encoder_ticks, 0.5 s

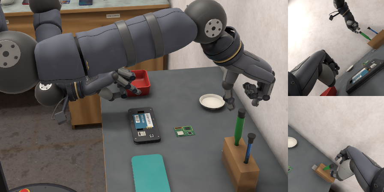R joints 41 30 -36 76 42 -60 4, 665 -229 1054, 2 1 -100, 95 31 3, 22, tips 15 21 124, 15 72 126, 7 44 74, -10 40 66, -21 39 59. L joints 12 -3 -82 62 -85 -90 105, 428 -50 955, 84 25 -49, -51 3 -86, 0, tips 21 -44 80, 18 -48 125, 6 -43 74, -10 -40 67, -22 -39 60. Torso joints 924. Base. Camera 509 -868 1489, -6 83 -56, 100 7 -1
2518,2389,1641,2909,2525,1366,2093,22,15,21,124,15,72,126,7,44,74,-10,40,66,-21,39,59,2187,2016,1112,2749,1082,1019,3241,0,21,-44,80,18,-48,125,6,-43,74,-10,-40,67,-22,-39,60,924,0,0,2048

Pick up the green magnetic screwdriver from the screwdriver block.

2518,2389,1641,2908,2525,1366,2092,59,15,-4,124,20,98,126,3,72,119,-10,40,66,-21,39,59,2187,2016,1112,2750,1083,1019,3241,0,21,-44,80,17,-48,124,6,-43,75,-10,-40,67,-22,-39,60,924,0,0,2048
